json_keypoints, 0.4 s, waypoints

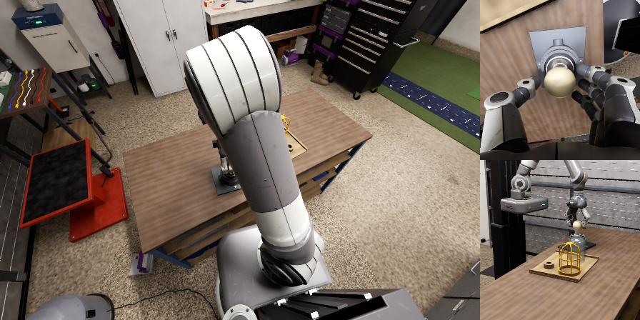R 492 63 150, 0 0 -100, -100 9 0, 72, tips 0 -49 176, 30 39 178, 0 46 178, -30 37 178. Camera 11 139 838, 57 -14 -81, -25 -97 0
{"arm": {"points": [492.1, 62.5, 269.8, 537.9, 58.9, 149.9, 446.6, 66.7, 149.7], "thumb": [0.0, -48.8, 175.8], "index": [30.3, 38.5, 178.0], "middle": [0.0, 46.1, 177.6], "ring": [-30.3, 36.8, 178.1]}}

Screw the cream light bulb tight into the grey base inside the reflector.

{"arm": {"points": [492.3, 62.5, 270.7, 536.4, 65.7, 150.8, 448.6, 59.8, 150.6], "thumb": [0.0, -46.5, 175.8], "index": [30.3, 44.5, 178.0], "middle": [0.0, 44.9, 177.6], "ring": [-30.3, 43.9, 177.9]}}
